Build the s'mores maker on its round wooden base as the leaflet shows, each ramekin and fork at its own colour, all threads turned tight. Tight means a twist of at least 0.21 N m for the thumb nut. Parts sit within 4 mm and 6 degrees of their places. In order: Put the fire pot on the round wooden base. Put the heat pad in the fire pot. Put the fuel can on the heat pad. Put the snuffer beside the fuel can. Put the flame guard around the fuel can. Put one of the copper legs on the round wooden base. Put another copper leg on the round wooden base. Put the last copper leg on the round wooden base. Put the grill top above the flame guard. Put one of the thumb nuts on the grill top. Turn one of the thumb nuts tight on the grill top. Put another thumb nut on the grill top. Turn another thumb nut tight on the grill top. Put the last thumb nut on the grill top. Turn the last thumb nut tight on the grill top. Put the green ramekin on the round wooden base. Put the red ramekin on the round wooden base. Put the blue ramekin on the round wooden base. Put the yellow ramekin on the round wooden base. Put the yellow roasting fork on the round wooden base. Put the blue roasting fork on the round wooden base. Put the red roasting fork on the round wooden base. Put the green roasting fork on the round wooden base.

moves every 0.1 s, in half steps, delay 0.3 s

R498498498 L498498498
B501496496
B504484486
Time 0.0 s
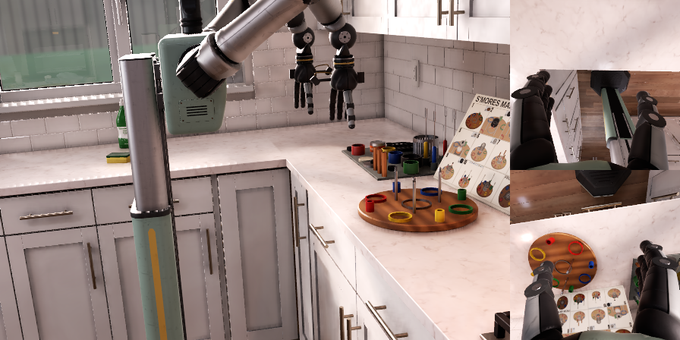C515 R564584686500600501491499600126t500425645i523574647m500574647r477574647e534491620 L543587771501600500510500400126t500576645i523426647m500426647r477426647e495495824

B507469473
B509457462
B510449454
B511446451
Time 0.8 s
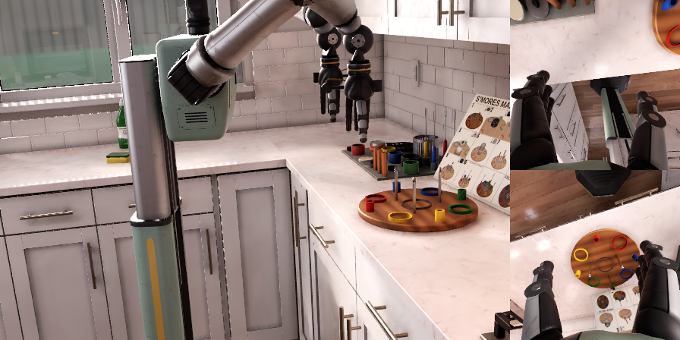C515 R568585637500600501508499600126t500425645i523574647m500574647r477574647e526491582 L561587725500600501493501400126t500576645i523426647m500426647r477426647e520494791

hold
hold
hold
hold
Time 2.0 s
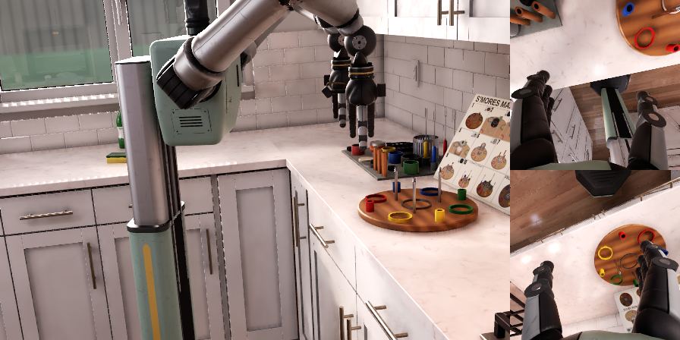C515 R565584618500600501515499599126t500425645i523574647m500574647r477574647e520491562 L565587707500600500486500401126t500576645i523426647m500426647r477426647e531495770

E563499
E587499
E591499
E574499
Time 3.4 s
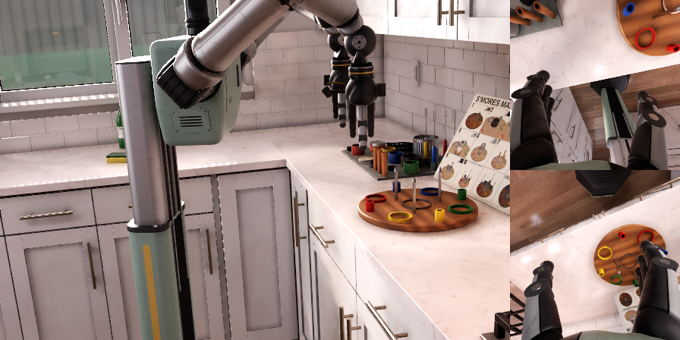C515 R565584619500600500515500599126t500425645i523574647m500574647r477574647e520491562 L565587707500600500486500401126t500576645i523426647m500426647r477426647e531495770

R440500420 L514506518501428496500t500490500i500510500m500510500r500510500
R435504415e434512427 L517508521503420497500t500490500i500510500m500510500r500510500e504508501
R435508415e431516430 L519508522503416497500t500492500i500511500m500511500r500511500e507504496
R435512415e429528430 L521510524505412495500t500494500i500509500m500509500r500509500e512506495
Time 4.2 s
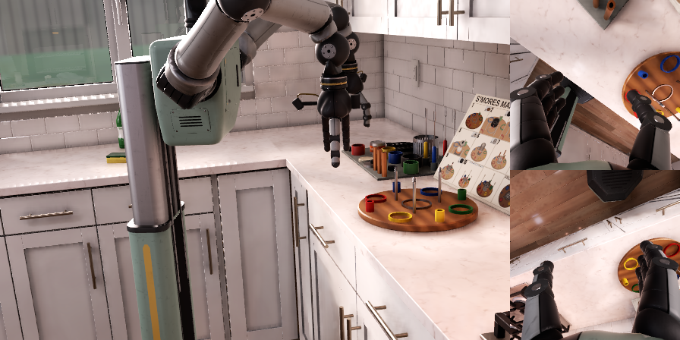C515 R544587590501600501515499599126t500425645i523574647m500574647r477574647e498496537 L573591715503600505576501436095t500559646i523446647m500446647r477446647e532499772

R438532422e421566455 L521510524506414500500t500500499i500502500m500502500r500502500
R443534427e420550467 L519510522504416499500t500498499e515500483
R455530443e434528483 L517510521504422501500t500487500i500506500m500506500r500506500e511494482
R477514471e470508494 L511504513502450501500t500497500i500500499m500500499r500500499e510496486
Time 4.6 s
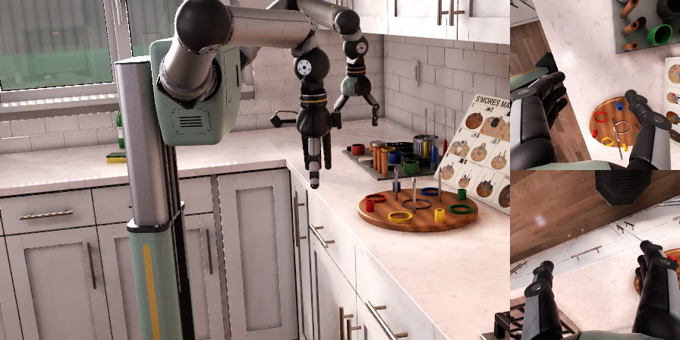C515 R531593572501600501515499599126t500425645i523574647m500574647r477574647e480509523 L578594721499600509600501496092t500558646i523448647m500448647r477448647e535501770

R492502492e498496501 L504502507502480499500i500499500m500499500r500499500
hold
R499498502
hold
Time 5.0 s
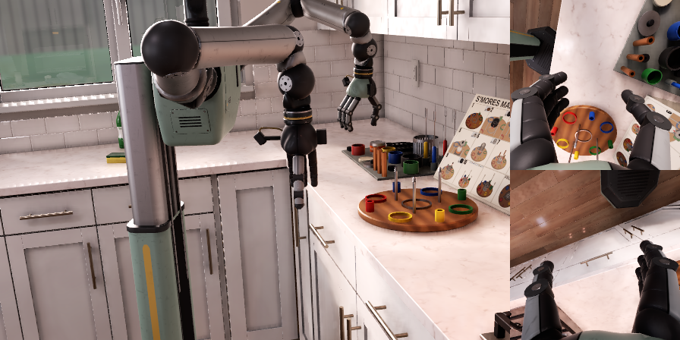C515 R523599561501600501515499599126t500425645i523574647m500574647r477574647e465518518 L581595724494599510591501542083t500551645i523450647m500450647r477450647e538500768

hold
L496496499
R497498503 L496496499
R497498503 L496498501
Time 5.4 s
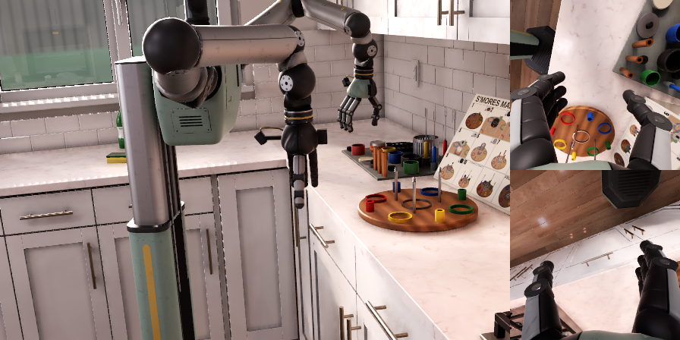C515 R523599562500600500515500599126t500425645i523574647m500574647r477574647e465517518 L582596724495599511590500543088t500553645i523448647m500448647r477448647e538500768

hold
hold
L500500508500478500500
L502502515499454502500
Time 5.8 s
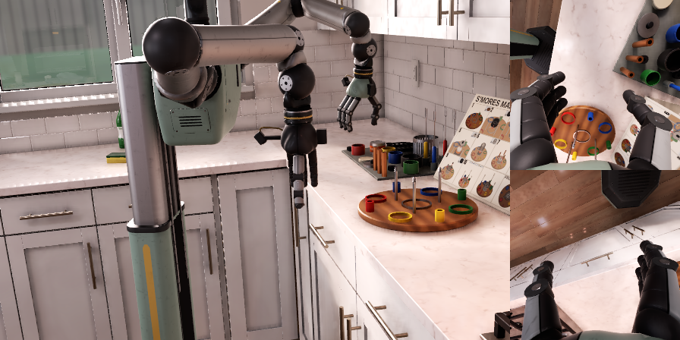C515 R523599562500600500515500599126t500425645i523574647m500574647r477574647e465517518 L581595724495599511590500543088t500553645i523448647m500448647r477448647e538500768

R498498501 L505506522501434502500
L505508528503418503500
L506508531503414503500e501518511
L508508533503414505500e499518512
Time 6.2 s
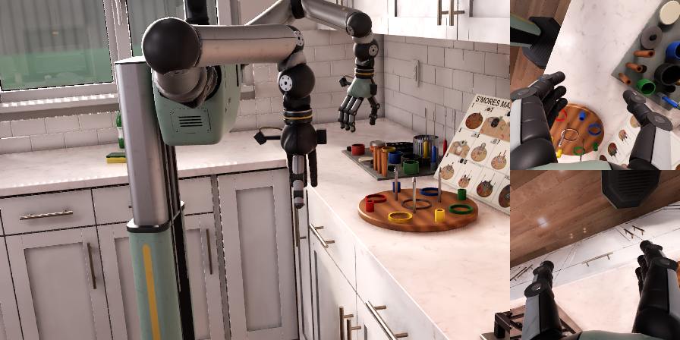C515 R523599562500600500515500599126t500425645i523574647m500574647r477574647e465517518 L582596726491599509578501563088t500553645i523448647m500448647r477448647e538502769

L509510536501412504500e497524518
L509512536501414504500e494528523
L510512540500414506500e492528525
L510512540498412506500e487530528
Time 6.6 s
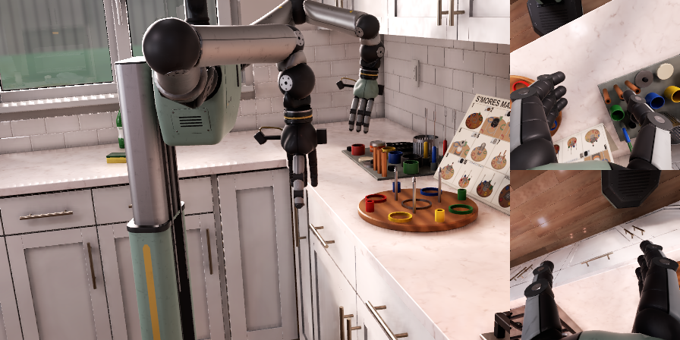C515 R523599562500600500515500599126t500425645i523574647m500574647r477574647e465517518 L584598732484599503523501597088t500553645i523448647m500448647r477448647e538506772

L512514542497412505500e481532532
L514514541497416505500e479532532
L518516542495414505500e477534533
L522520543495414503500e475534533
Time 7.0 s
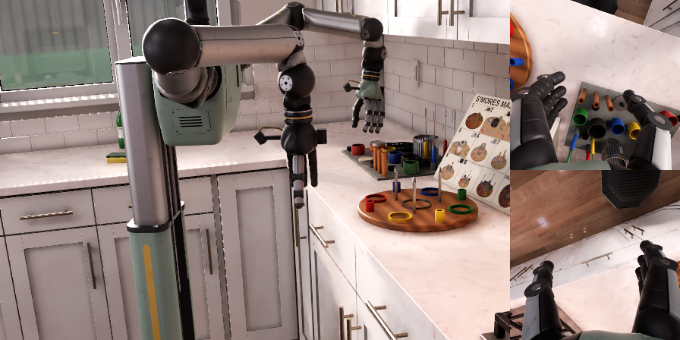C515 R523599562500600500515500599126t500425645i523574647m500574647r477574647e465517518 L586601740482598490458502591088t500553645i523448647m500448647r477448647e535512778

L528522544495412503500
L535526542493416502500
L547530541494414500500
L560534540496414499500
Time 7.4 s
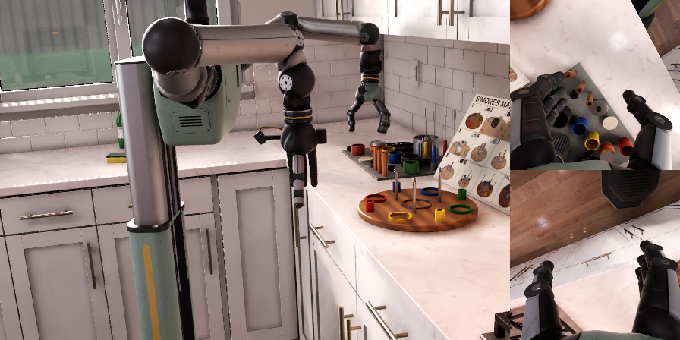C515 R523598562500600500515500599126t500425645i523574647m500574647r477574647e465517518 L592605750490597476411502545088t500553645i523448647m500448647r477448647e530520786

L574538540497416497500e506522500
L589544538499414498500e527520484
L594546529502422499500e544530472
L592552520502432499500
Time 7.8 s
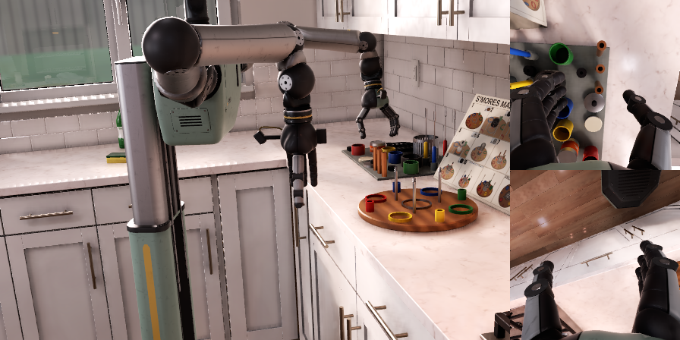C515 R523598562500600500515500599126t500425645i523574647m500574647r477574647e465517518 L604613759507595471402501480088t500553645i523448647m500448647r477448647e526528790

L578548504502448499500
L558534490504464499500
L532518490502480499500
hold
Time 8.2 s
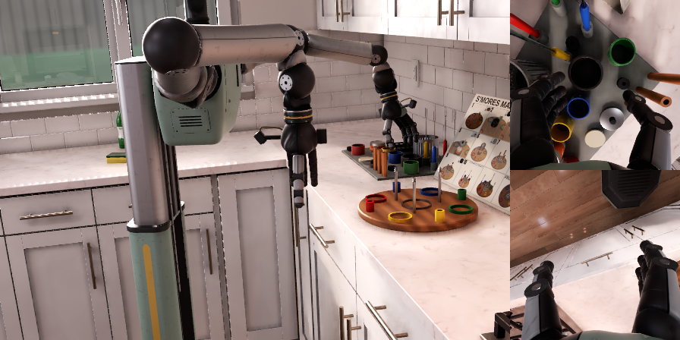C515 R523598562500600500515500599126t500425645i523574647m500574647r477574647e465517518 L625624766521595479428501431088t500553645i523448647m500448647r477448647e535534784

hold
hold
hold
hold
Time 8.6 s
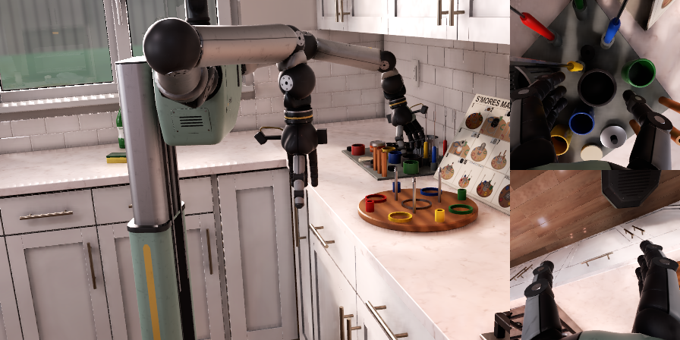C515 R523598562500600500515500599126t500425645i523574647m500574647r477574647e465517518 L631628764524596483437502422088t500553645i523448647m500448647r477448647e541537778

L501498498
L501498498
hold
L498498499
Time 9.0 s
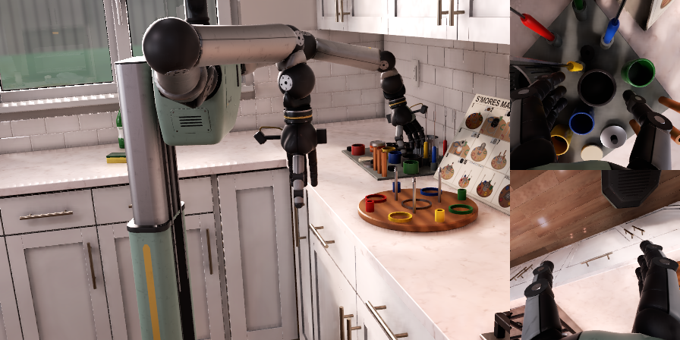C515 R523598562500600500515500599126t500425645i523574647m500574647r477574647e465517518 L631628764524596483437502422088t500553645i523448647m500448647r477448647e541537778

hold
hold
L495514497
L493530494
L495536497
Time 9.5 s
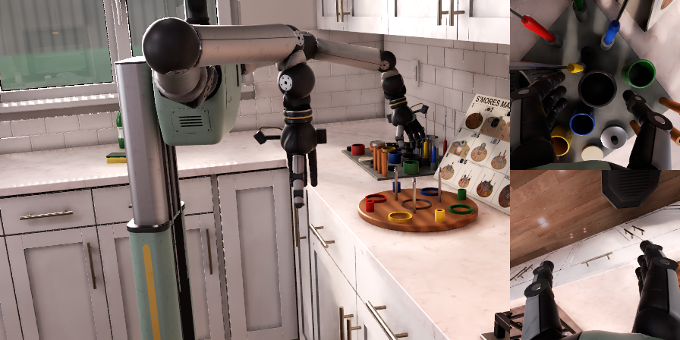C515 R523598562500600500515500599126t500425645i523574647m500574647r477574647e465517518 L631628764524596483437502423088t500553645i523448647m500448647r477448647e542537778

L497532497
L496518499
hold
L498496499500500500500
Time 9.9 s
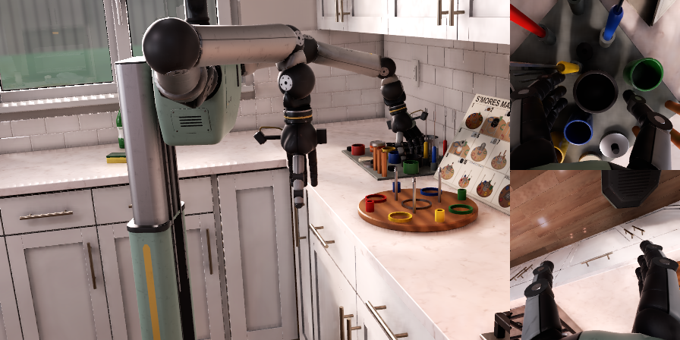C515 R523598562500600500515500599126t500425645i523574647m500574647r477574647e465517518 L631634763524596483437502423088t500553645i523448647m500448647r477448647e542540777

L498496499
hold
hold
hold
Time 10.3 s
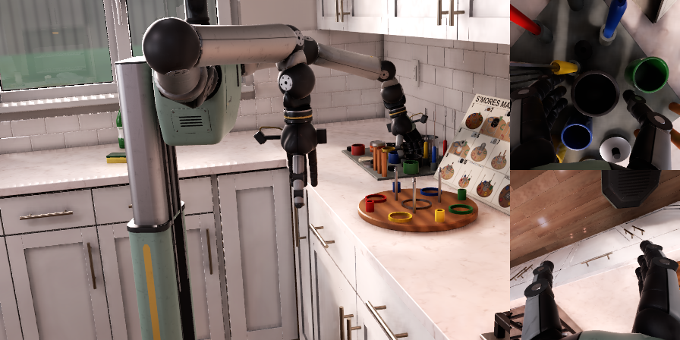C515 R523598562500600500515500599126t500425645i523574647m500574647r477574647e465517518 L631636763524596483437502423088t500553645i523448647m500448647r477448647e542541777

hold
L496498501
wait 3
Lt500496500i500503500m500503500r500503500
Lt500493500i500506500m500506500r500506500
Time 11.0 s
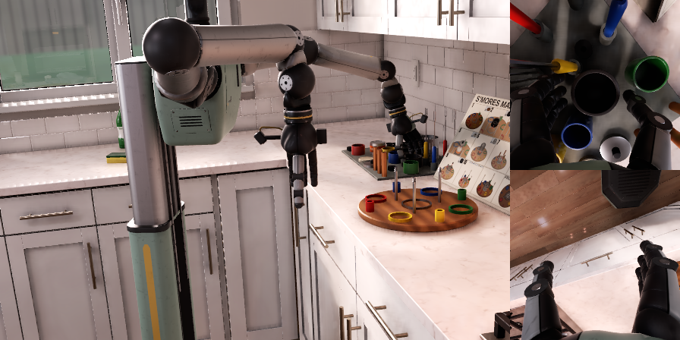C515 R523598562500600500515500599126t500425645i523574647m500574647r477574647e465517518 L631636764524596483437502423088t500553645i523448647m500448647r477448647e542541777

Lt500490500i500509500m500509500r500509500
Lt500490500i500511500m500511500r500511500
Li500510500m500510500r500510500
Lt500495500i500505500m500505500r500505500
Lt500505500i500500499m500500499r500499500
Lt500500499i500501500m500503500r500501500
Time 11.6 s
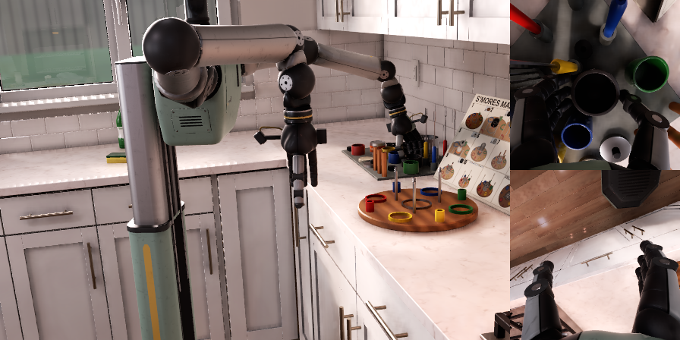C515 R523598562500600500515500599126t500425645i523574647m500574647r477574647e465517518 L631636763524596483437502423069t500544645i523458647m500458647r477458647e542541777

L498498499t500494499i500504499m500506499r500504499
Lt500489499i500506500m500507500r500506499
hold
Lt500487499i500508500m500513499r500507500
Lm500515499r500507500
Li500508499m500515498
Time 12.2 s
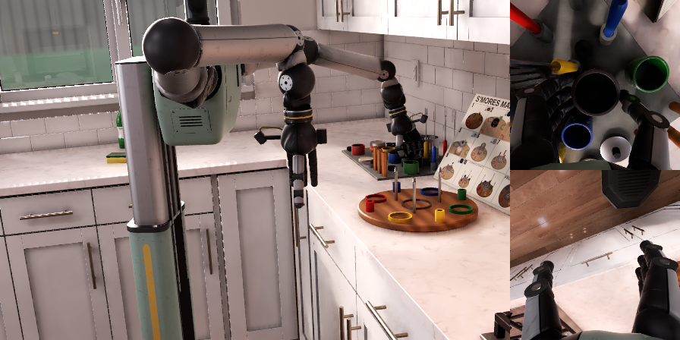C515 R523598562500600500515500599126t500425645i523574647m500574647r477574647e465517518 L631636764524596483437502423067t500544645i523462646m500459647r477464646e542541777

Lt500487498i500507499
Li500506499
Lt500488499i500505500m500513499
L497498497
Lr500504499
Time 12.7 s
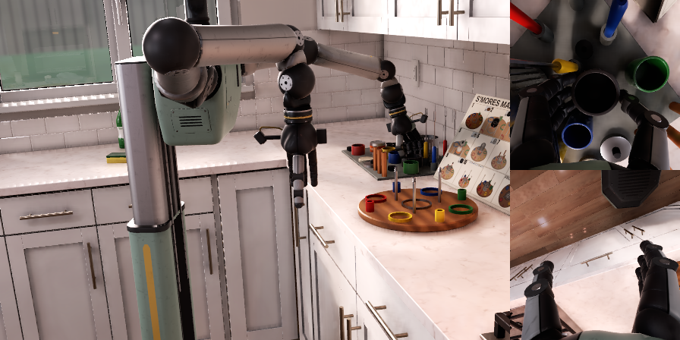C515 R523598562500600500515500599126t500425645i523574647m500574647r477574647e465517518 L631636764524596483437502422066t500543645i523464646m500460647r477467646e542541777

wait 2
L477474502502516499500
L458450502502536499500
L454438492503556497500
L461442475503572495500
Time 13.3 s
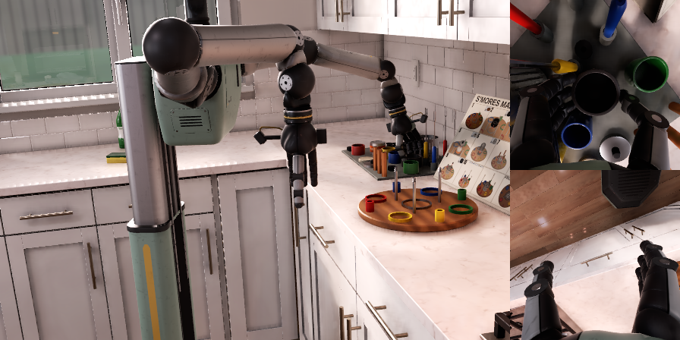C515 R523598562500600500515500599126t500425645i523574647m500574647r477574647e465517518 L630635763524596483436502424066t500543645i523465647m500460647r477467646e542541777

L472456456503582495500
L483474440502586494500
L491490432501586496500e540476459
L491498430501588496500
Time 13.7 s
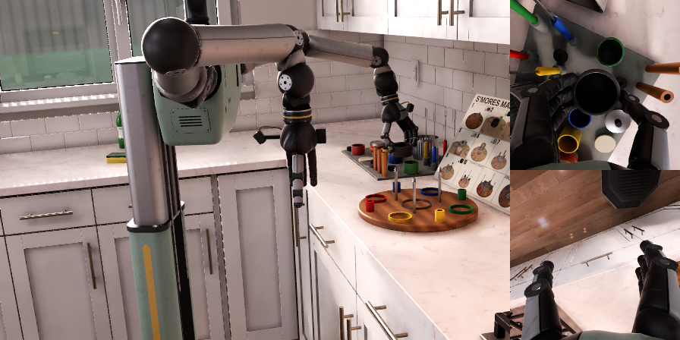C515 R523598562500600500515500599126t500425645i523574647m500574647r477574647e465517518 L621623760518595476408508461066t500544645i523465647m500460647r477467646e536534783

L490502429499588496500
L487506431497586495500e550502435
L487506432497586497500e552506427
L485504432499586498500e552498412
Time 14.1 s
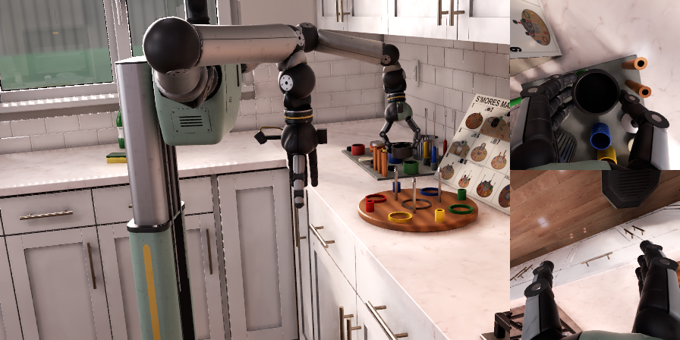C515 R523599562500600500515500599126t500425645i523574647m500574647r477574647e465517518 L619622745503595470404511526066t500544645i523465647m500460647r477467646e543530775

L482502435500586500500
L480498441500584500500
L480498443500588500500e538496400
L481498447502588501500e533496399
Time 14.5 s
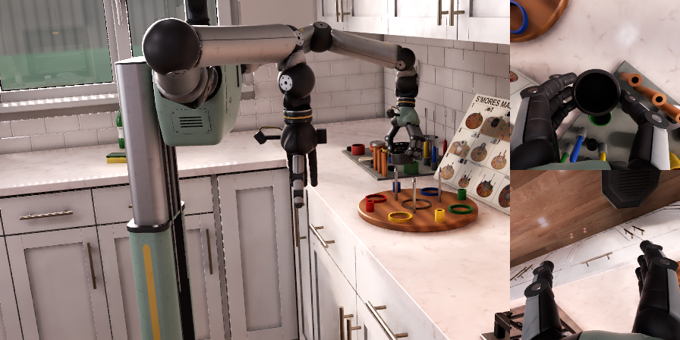C515 R523598562500600500515500599126t500425645i523574647m500574647r477574647e465517518 L616623730485595473440514579066t500544645i523465647m500460647r477467646e554529760

L480500449502586501500e523488403
L482496452502586499500e515486409
L483496454504586499500e509486418
L482496456504588499500e505486427
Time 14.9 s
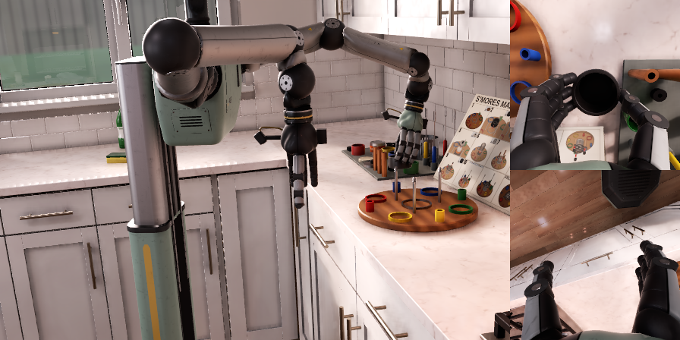C515 R523599562500600500515500599126t500425645i523574647m500574647r477574647e465517518 L612624718471595489502512599066t500544645i523465647m500460647r477467646e561527740

L488494458502586499500e500484438
L491494456501586498500e499488448
L495494457501586498500e498488454
L495492455501588498500e495484464
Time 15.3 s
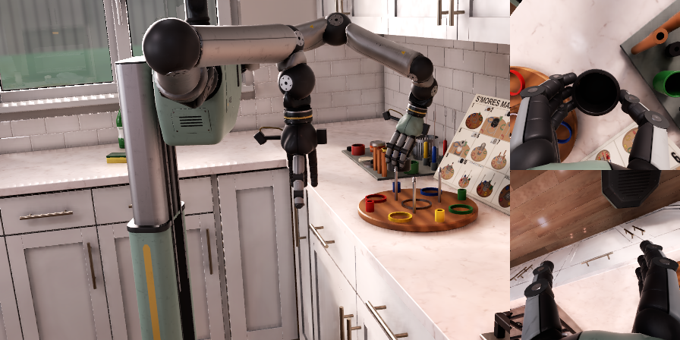C515 R523599562500600500515500599126t500425645i523574647m500574647r477574647e465517518 L609623708472595511563509577066t500544645i523465647m500460647r477467646e563522724

L495492455501586498500e494484474
L496492453501588498500e494484482
L496492451499588498500e496486493
L496494451499584498500e496490499
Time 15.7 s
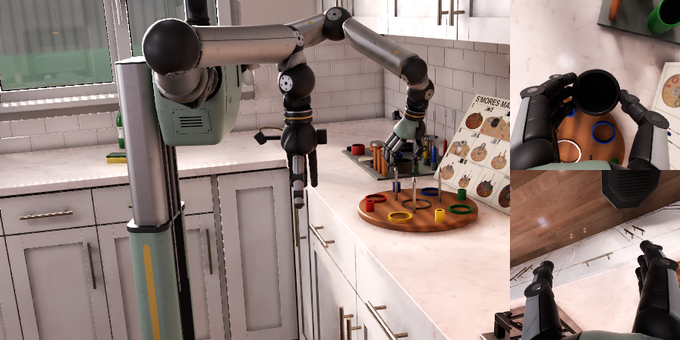C515 R523599562500600500515500599126t500425645i523574647m500574647r477574647e465517518 L609622698486595526597508522066t500544645i523465647m500460647r477467646e562518715

L498496452499584498500e499496504
L497498448499586498500e500500508
L495500447498586499500e499498510
L494502445498586499500e501502513
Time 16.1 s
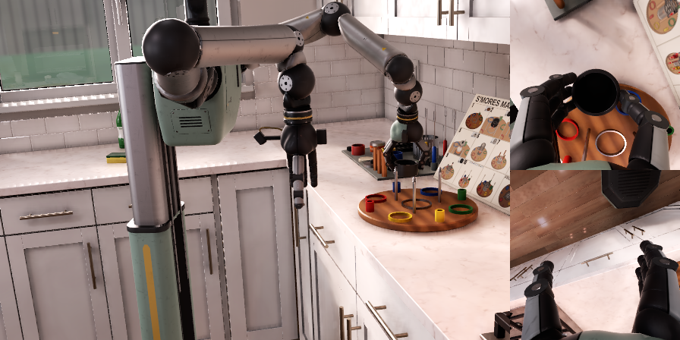C515 R523599562500600500515500599126t500425645i523574647m500574647r477574647e465517518 L609621687507595529590506457066t500544645i523465647m500460647r477467646e561515714

L494504443496586499500e502504515
L494510445496586499500e502502509
L493514440498588499500e500502506
L491516440498586499500e506518510
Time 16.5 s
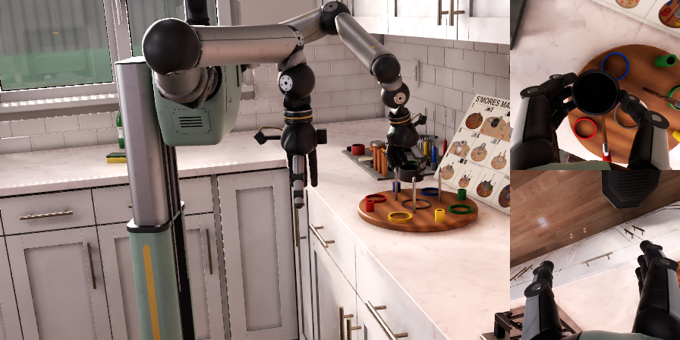C515 R523599562500600500515500599126t500425645i523574647m500574647r477574647e465517518 L608622674524595518544506410066t500544645i523465647m500460647r477467646e561514716

L490516442498586501500e505520512
L489516446498582501500
L489514454498568499500
L491510463498552499500e507526504
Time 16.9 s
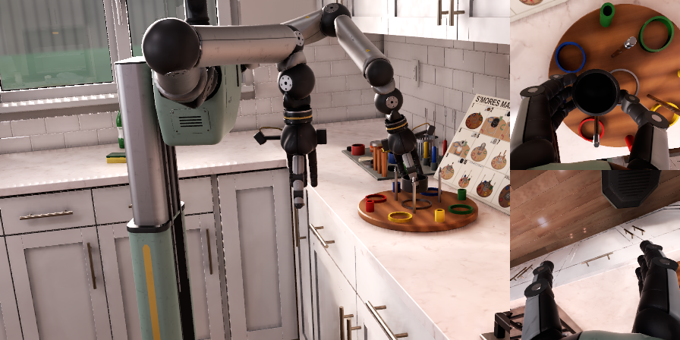C515 R523599562500600500515500599126t500425645i523574647m500574647r477574647e465517518 L607625660529596498479505402066t500544645i523465647m500460647r477467646e561515718

L495504480498528499500
hold
hold
hold
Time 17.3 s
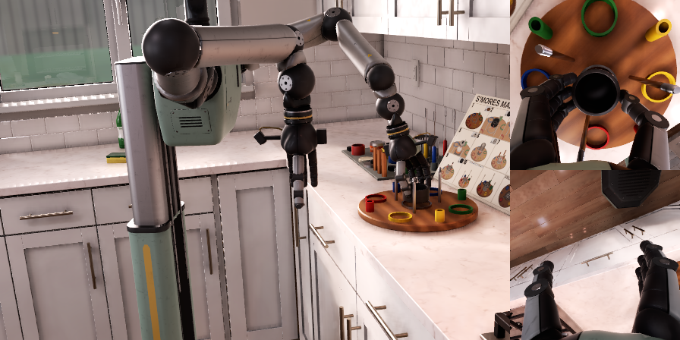C515 R523599561500600500515500599126t500425645i523574647m500574647r477574647e465517518 L606628649525596485438504422066t500544645i523465647m500460647r477467646e562519718

hold
hold
L497498503
L498498506
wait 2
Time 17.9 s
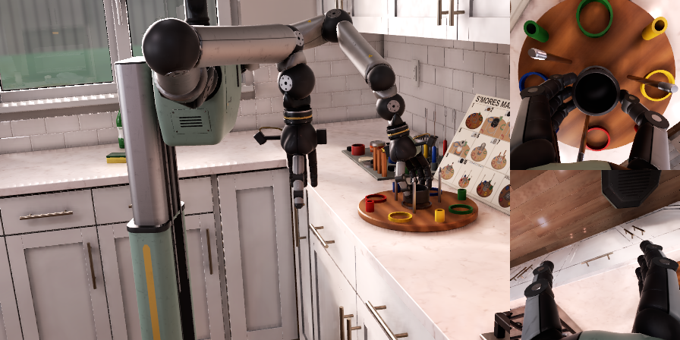C515 R523599562500600500515500599126t500425645i523574647m500574647r477574647e465517518 L606628649525596485437504423066t500544645i523465647m500460647r477467646e562520719

hold
L499502502498500501500
L500508500496502501500
L500514500
L499516502
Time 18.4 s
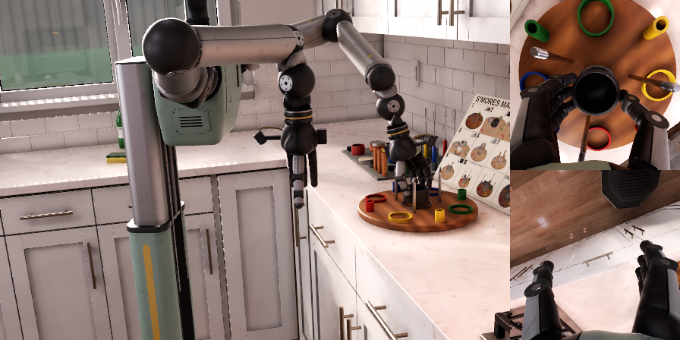C515 R523599562500600500515500599126t500425645i523574647m500574647r477574647e465517518 L606629650525596484437504423066t500544645i523465647m500460647r477467646e562520719

L497510503
hold
hold
L498500501t500494500i500502500m500506500r500502500
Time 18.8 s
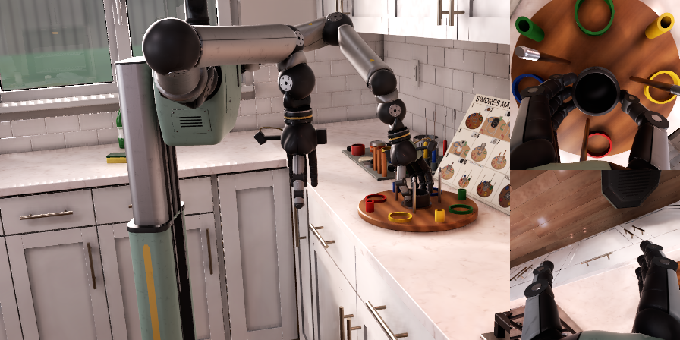C515 R523599562500600500515500599126t500425645i523574647m500574647r477574647e465517518 L606632649524595483436502423066t500544645i523465647m500460647r477467646e563522720

Lt500501500i500501500m500501500r500501500
Li500499500m500499500r500499500
Lr500499500
Lt500501500i500498500m500499500r500498500
Lm500499500
Lt500505500i500494500m500495500r500494500
Lt500508500i500489500m500491500r500488500
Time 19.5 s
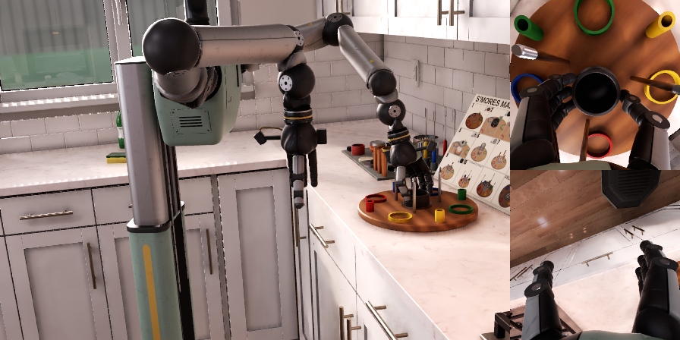C515 R523599562500600500515500599126t500425645i523574647m500574647r477574647e465517518 L606632649524595483436502423070t500546645i523463647m500458647r477466646e563522720

Lt500506500m500494500r500487500
Lt500503500i500493500m500498499r500491500
Lt500499500
hold
hold
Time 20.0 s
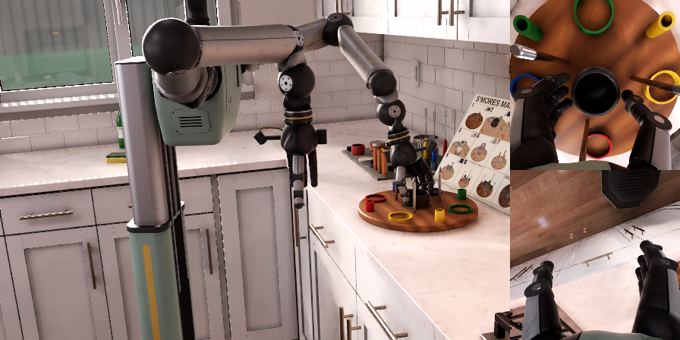C515 R523599562500600500515500599126t500425645i523574647m500574647r477574647e465517518 L606632649524595483436502423083t500552645i523454647m500451647r477454646e563523720

hold
L481472508501484502500
L468448519503466505500
L478442544503454505500
L493448573502444507500
L507460599504438507500
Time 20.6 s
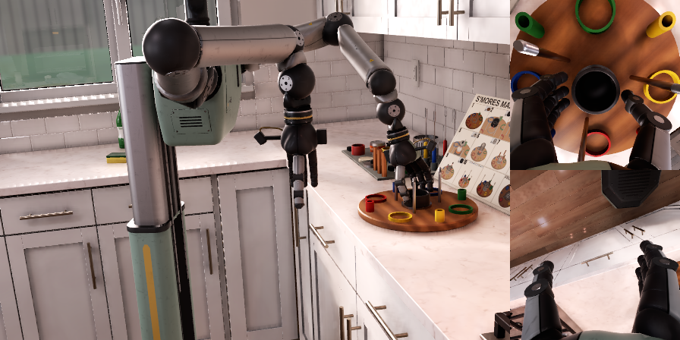C515 R523599562500600500515500599126t500425645i523574647m500574647r477574647e465517518 L605630650524596484440502420081t500551645i523452647m500452646r477452646e563521720

L513470617504434509500
L508480628502432509500
L500486628500432508500e484498568
L491492628500434508500e480500569
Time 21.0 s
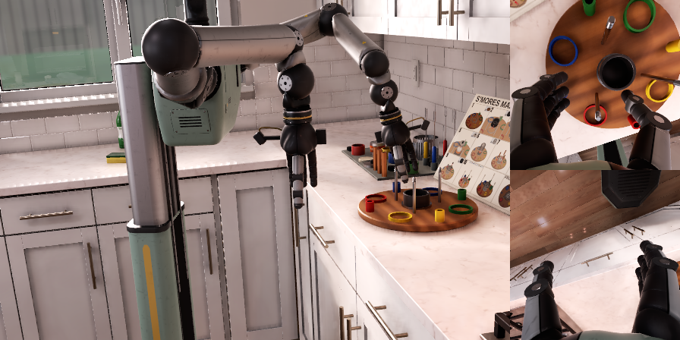C515 R523599562500600500515500599126t500425645i523574647m500574647r477574647e465517518 L603619664524597496476502403081t500551645i523452647m500452646r477452646e561515728

L488498627500436508500e477506573
L485504628497440510500e473516578
L487506629498442508500e467514580
L485512628496444507500e464518575
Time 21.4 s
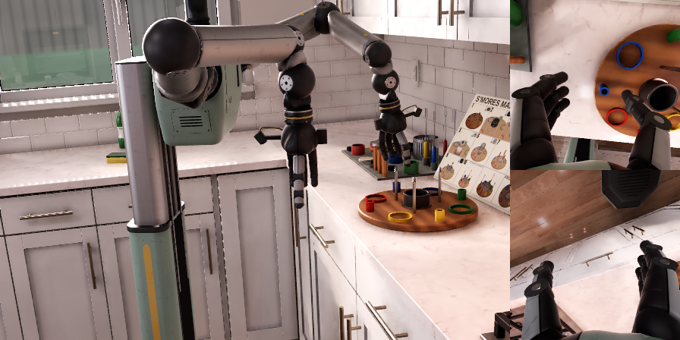C515 R523599562500600500515500599126t500425645i523574647m500574647r477574647e465517518 L603616692517598506527501404081t500551645i523452647m500452646r477452646e557514745

L487514623497450505500
L487518629497452505500
L489520627495456505500
L492524624495460503500
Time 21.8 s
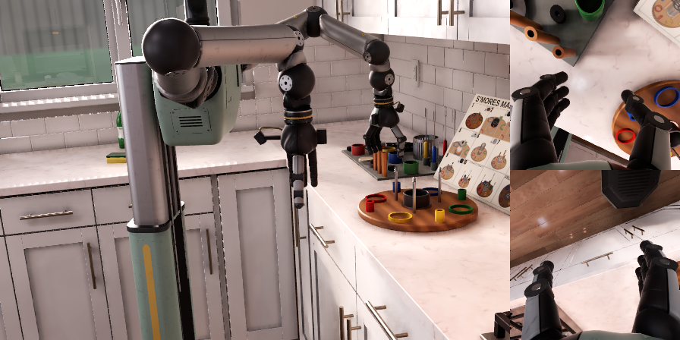C515 R523599562500600500515500599126t500425645i523574647m500574647r477574647e465517518 L600618720507599509566502425081t500551645i523452647m500452646r477452646e549517763

L493528622497464503500
L492530624495466503500e465522538
L491530622496470501500
L492528620498476501500e472534530
